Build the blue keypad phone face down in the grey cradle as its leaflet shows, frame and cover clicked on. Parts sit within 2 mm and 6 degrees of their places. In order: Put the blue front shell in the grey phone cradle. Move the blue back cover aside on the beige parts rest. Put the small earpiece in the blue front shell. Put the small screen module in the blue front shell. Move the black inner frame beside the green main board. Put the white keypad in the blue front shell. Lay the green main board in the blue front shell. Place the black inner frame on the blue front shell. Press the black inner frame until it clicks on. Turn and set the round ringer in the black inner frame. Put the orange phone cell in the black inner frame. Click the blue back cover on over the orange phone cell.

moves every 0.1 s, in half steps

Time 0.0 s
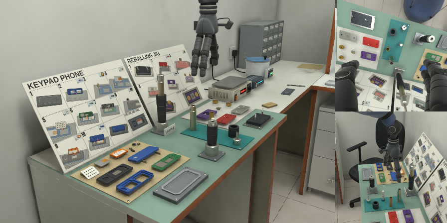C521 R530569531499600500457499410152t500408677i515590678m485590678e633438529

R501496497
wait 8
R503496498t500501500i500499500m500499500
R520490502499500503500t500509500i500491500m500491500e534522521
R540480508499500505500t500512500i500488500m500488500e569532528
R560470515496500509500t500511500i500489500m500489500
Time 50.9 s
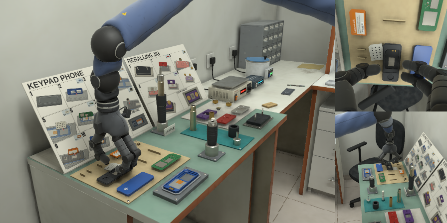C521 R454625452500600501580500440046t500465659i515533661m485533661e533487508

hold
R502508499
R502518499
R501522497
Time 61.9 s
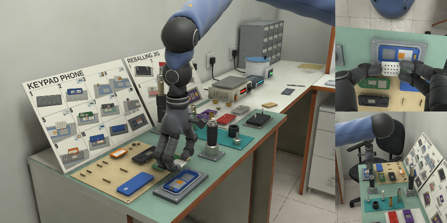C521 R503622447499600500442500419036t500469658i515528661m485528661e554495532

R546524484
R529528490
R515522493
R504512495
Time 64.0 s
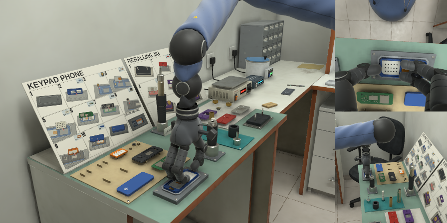C521 R507629445500600500440500420039t500467659i515529661m485529661e553500533

Ri500501499m500501499
Rt500501500
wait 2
R501486497
R500476500500498500500e509480499
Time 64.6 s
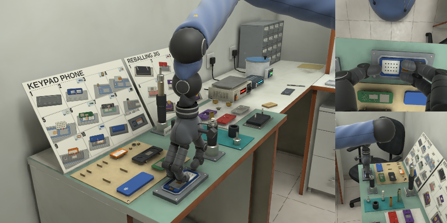C521 R507627445500600500440500420041t500468659i515531660m485531660e554500533

R496468505500490500500e513476502
R492464510502480499500
R489468516502464499500
R486474523502448499500
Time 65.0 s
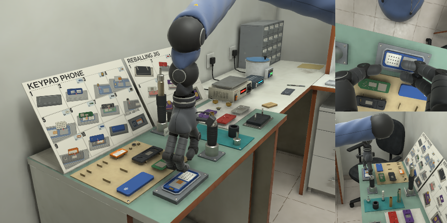C521 R505621449500600501458501409041t500468659i515531660m485531660e556494533

R483478527502442499500e516480504
R482484528502440499500e516478504
R480488529502438499500
R481490530503438501500
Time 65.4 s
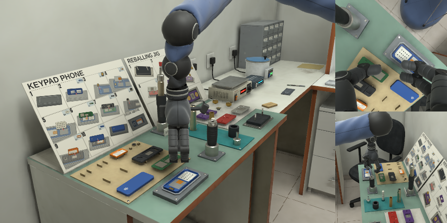C521 R502618455500600502498502400041t500468659i515531660m485531660e559490534

R481494530503438501500
R481498530503438501500e509492504
R481500530503438501500e509492504
R481502530502440503500e514496508
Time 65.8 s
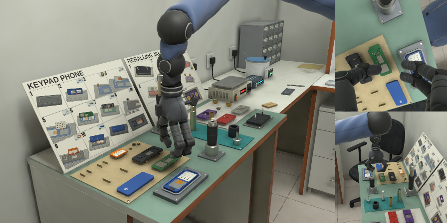C521 R497618463499600503550503413041t500468659i515531660m485531660e562487534

R483508529502442503500e513502511
R485512525501446502500e511508510
R486516520501456502500e508510509
R489520516501468502500
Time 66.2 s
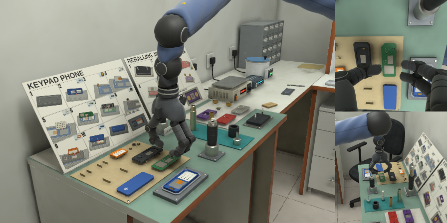C521 R493621469496600503578505437041t500468659i515531660m485531660e564488536

R494520509501484502500
R498518501
R502508499
hold
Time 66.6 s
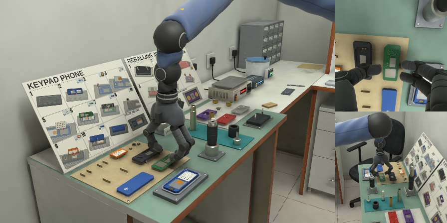C521 R492625470496600503580505440041t500468659i515531660m485531660e563490537

hold
hold
R501508497499500498500
R499518498500500496500
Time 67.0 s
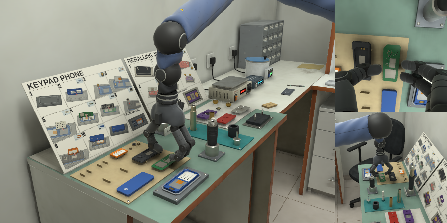C521 R493626470497600502580504440041t500468659i515531660m485531660e563491537

R499522498
R498520497
R501514497500500500500
R502506499
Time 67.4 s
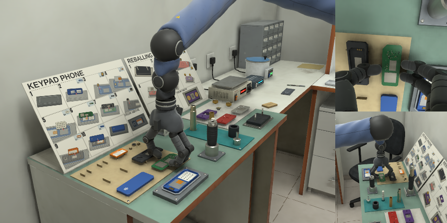C521 R492630469498600502580503440041t500468659i515531660m485531660e561494536

R502502499
hold
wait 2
Rt500505500i500495500m500495500
hold
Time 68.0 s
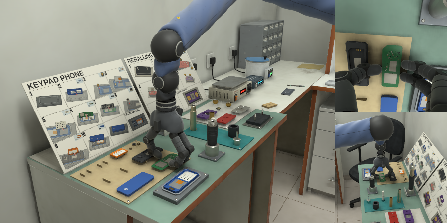C521 R492631470498600502580503440039t500468659i515530660m485530660e561495536

Rt500505500i500495500m500495500
Rt500499500i500500499m500500501
Rt500500498i500499499m500499499
hold
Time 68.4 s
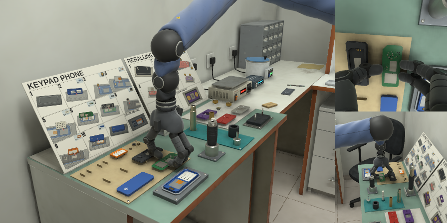C521 R492631470498600502580503440034t500470659i515527660m485527660e561495536

Rt500501499i500498500m500498499
hold
hold
R501490497t500502500
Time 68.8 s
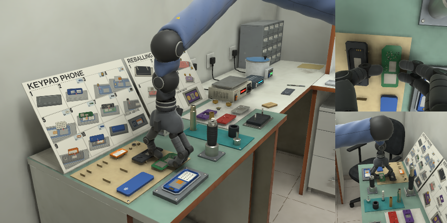C521 R492631470498600502580503440033t500470658i515526660m485527660e561495536

R502482496
R503468489
R507458477499500498500m500498500e503474493
R515454456
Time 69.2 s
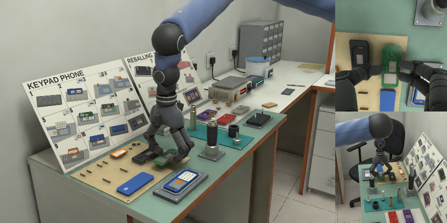C521 R493626468498600502580503440033t500471658i515526660m485527660e561491535

R523460434499502498500
R529476417
R532492410e459496467
R531508416499500498500e456504466
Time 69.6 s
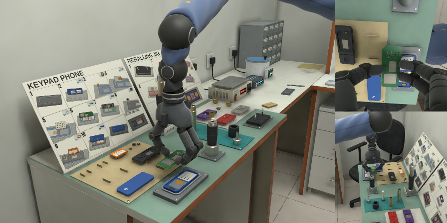C521 R499620451499600502580502440033t500471658i515526660m485526660e555487529

R526522428e457518472
R517532452e466530483
R510534475e480530494
R504524488497500499500
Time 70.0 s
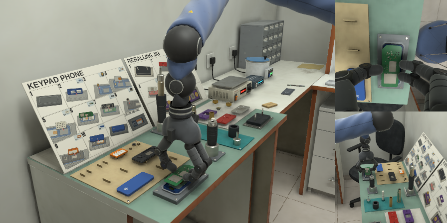C521 R503627440499600502580501440033t500471658i515526660m485526660e547491524

R501512495
hold
hold
hold
Rt500501500m500499500
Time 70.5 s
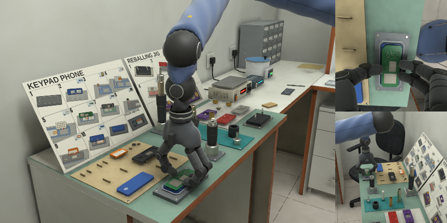C521 R503628440500600500580501440033t500471658i515526660m485526660e547492524

Rt500499500i500501500m500499500
Rt500498500i500502500m500502500
Rt500497500i500503500m500503500
Rt500497500i500503500m500504500
Ri500503500m500503500
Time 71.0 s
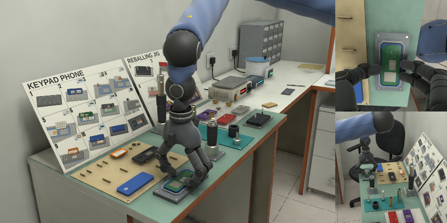C521 R503628440500600500580501440039t500468658i515529660m485529660e547492524

hold
hold
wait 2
R501488497t500497500i500503500m500503500
R500476500
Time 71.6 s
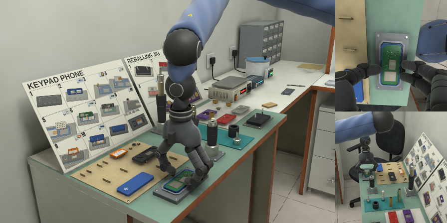C521 R503627440500600500580501440043t500466658i515532660m485532660e547492525

R493464511m500503500
R482458525
R469458545e534474517
R459464563
